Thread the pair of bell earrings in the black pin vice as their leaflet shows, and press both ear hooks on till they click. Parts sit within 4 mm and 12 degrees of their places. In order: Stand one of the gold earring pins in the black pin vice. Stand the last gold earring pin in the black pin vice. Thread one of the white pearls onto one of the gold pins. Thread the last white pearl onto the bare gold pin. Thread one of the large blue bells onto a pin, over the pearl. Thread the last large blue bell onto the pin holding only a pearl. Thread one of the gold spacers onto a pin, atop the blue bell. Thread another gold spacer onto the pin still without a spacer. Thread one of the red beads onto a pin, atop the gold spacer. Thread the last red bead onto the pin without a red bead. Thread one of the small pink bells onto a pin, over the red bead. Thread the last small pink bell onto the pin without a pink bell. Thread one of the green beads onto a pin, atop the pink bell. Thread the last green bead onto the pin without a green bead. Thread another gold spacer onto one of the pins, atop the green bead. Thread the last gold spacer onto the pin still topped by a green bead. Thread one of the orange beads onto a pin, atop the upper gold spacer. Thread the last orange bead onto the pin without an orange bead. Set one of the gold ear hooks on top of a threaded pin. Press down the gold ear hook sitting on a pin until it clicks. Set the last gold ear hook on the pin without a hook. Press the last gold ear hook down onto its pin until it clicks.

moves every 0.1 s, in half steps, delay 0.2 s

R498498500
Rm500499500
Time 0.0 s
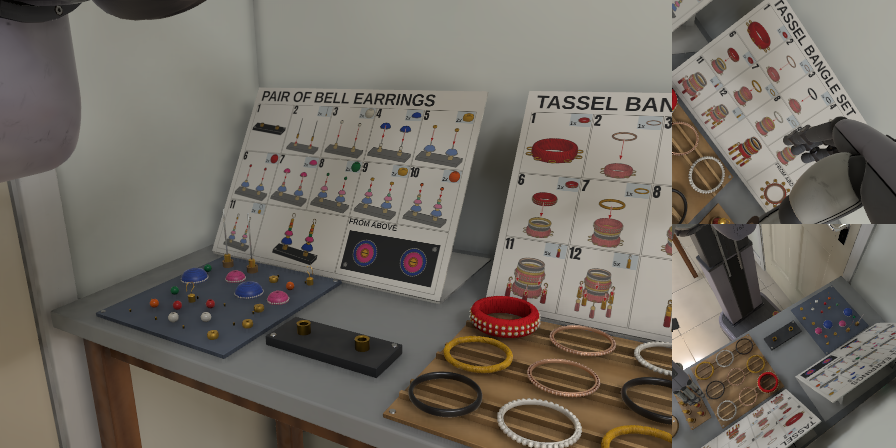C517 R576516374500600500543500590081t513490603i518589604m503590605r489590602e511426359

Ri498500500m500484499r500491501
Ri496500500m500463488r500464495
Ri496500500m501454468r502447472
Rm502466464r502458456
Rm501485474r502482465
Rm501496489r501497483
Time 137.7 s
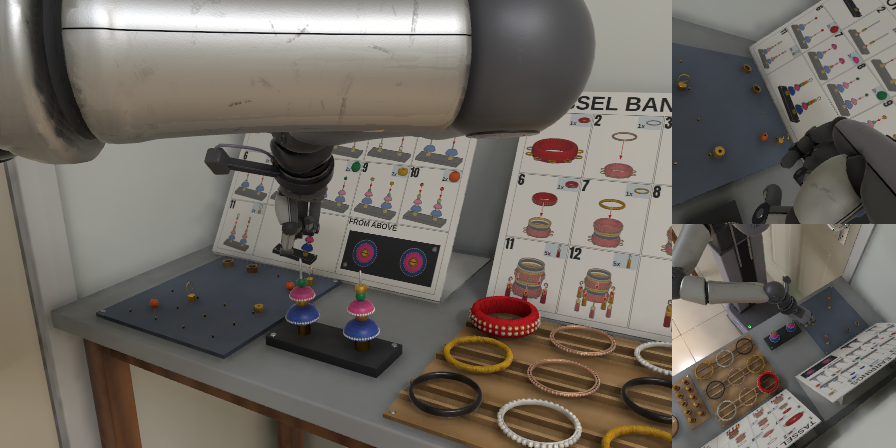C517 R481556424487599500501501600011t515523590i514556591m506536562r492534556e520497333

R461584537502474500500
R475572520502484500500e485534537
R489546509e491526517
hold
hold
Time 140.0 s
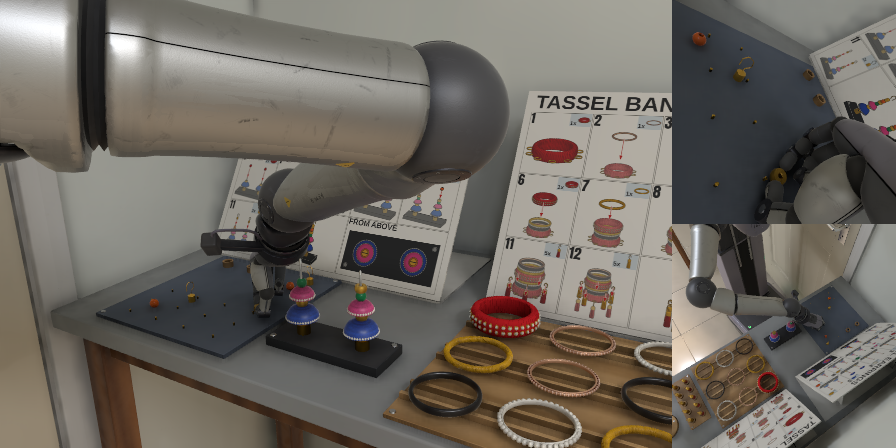C517 R471579433487599497479500598006t515526590i515552592m506536562r492534556e514507351

Rt500498499i500499499
Rt500501498i500498498m500500498r500500498
Rt500502498m500500497
Rt501504499i501497499r500500497
R498496500m500500497
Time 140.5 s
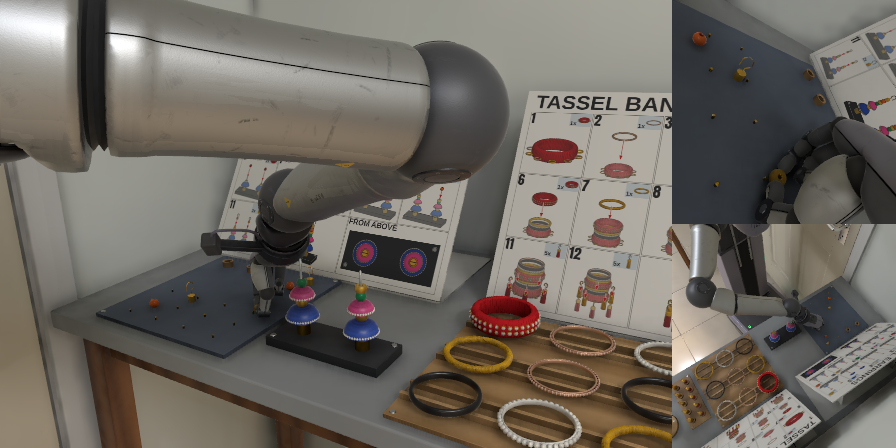C517 R471579433487599497479500598004t514526589i515549591m506536561r492534555e514507351

R502482494500506500500r500500498
R507466487500514500500t500504499i500496499m500500497r500500498
R516450477500526500500r500500498
R524442466500538500500m500500498r500500498
R529438462500544500500e519488438
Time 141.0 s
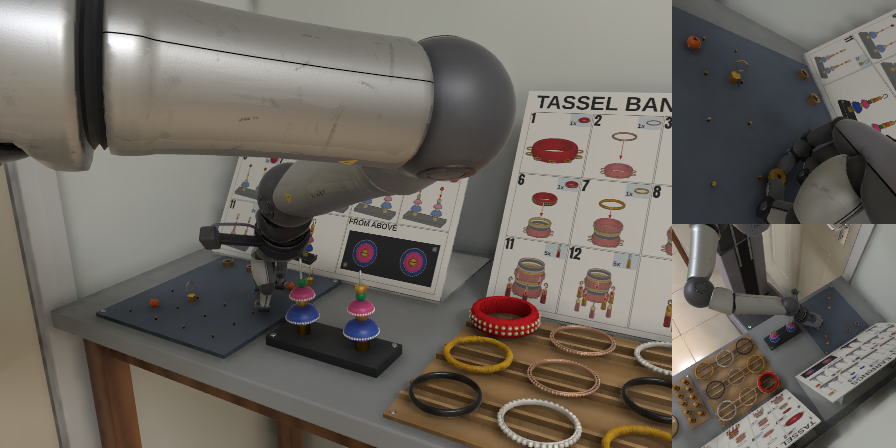C517 R472577432487599497482500598003t515527590i516548591m506536557r492534551e515506349

R533436457500548500500
R533438457500550500500m500501499r500501499
R533438457500550500500
R533440457500550500500
R533442455500550500500
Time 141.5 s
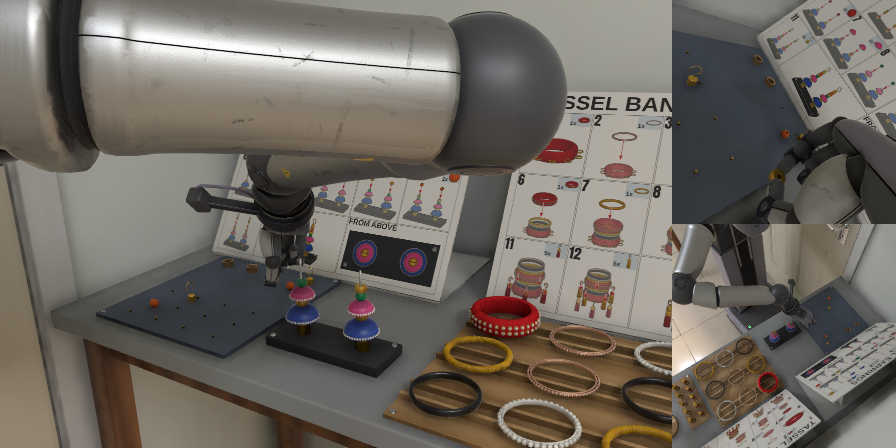C517 R478565424486599502514500599003t515527590i515548592m506537555r492534549e519503338

R531444458500548498500t500504499i501496498r499501499
R529448458500546498500
R524460466500538500500
R518472475500530500500
R511484485
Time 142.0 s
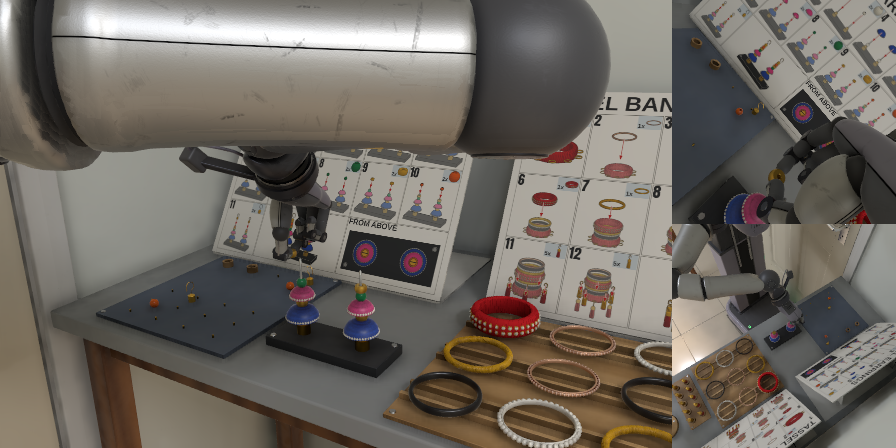C517 R485554416488599506545500589003t515527590i516548592m506537554r491536548e520499329

hold
hold
hold
hold
R498510498
R500520500
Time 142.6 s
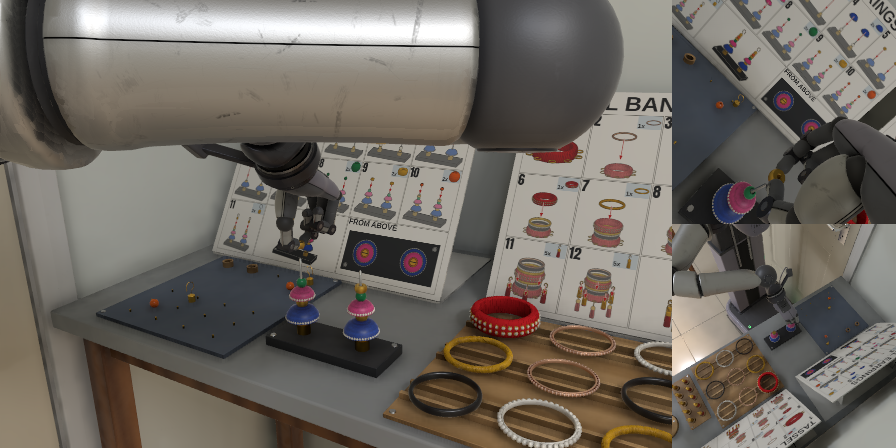C517 R487551413488599508554500584003t515527590i516548592m506537554r491536548e520498327

R500528500
R500530500
R498536500500502500500
R498540500e498520504
R498532500
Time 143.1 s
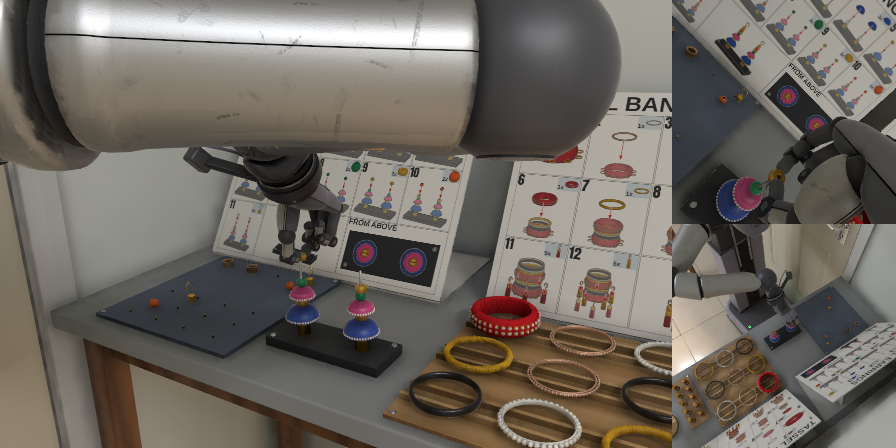C517 R487555413488599508554500584003t515527590i516548592m506537554r491536548e520499327

hold
hold
hold
hold
Rt500503499i500497498
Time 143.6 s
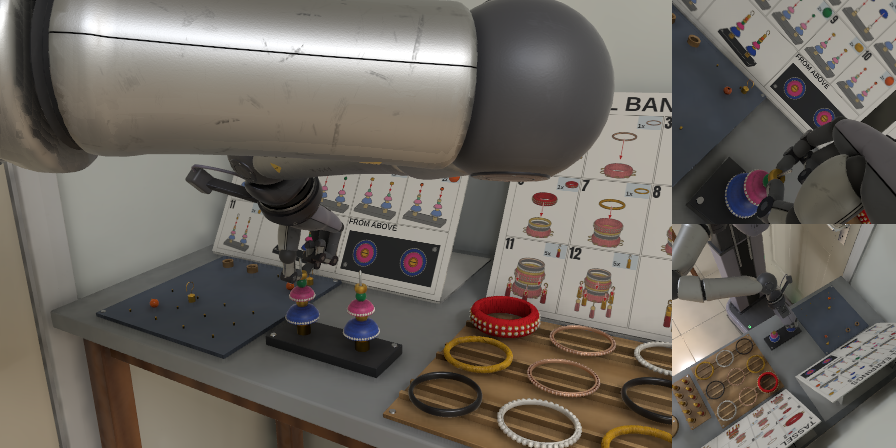C517 R487560413488599507555500584003t515527590i516548592m506537554r491536548e520501328

R498498500500498500500t500501500i500499500
Rt500499500i500501500
R496496500500500500500t500498500i500502500
R490486503t500496500i500503499
R479474510500502500500t500495500i500504500
R450476524500504500500t500497500i499505500m500499504r500499503
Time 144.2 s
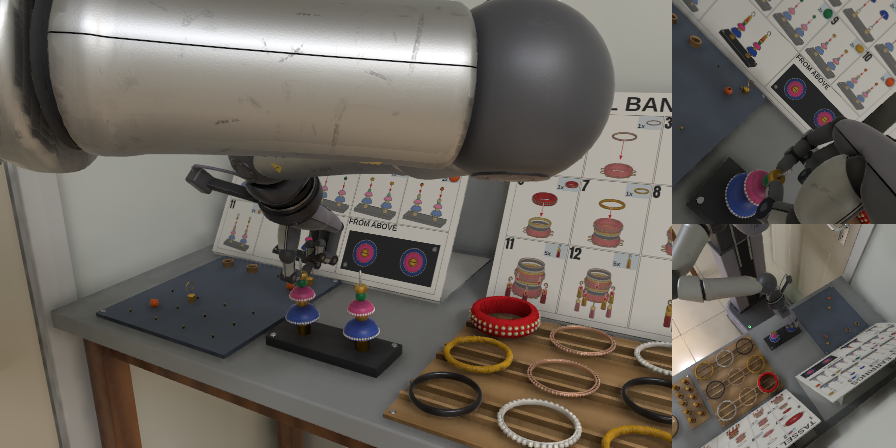C517 R487560413488599507554500584004t514526591i515549592m506537554r491536548e520501327

R419488538500508500500t500499500i499504500m500500505r500499504
R393504550500510500500t500501500m500500505r500499505
R380514557500510498500m500500504r501499504e460530639
R374522560500510498500r501499503e447536642
R372526560500510500500e430540640
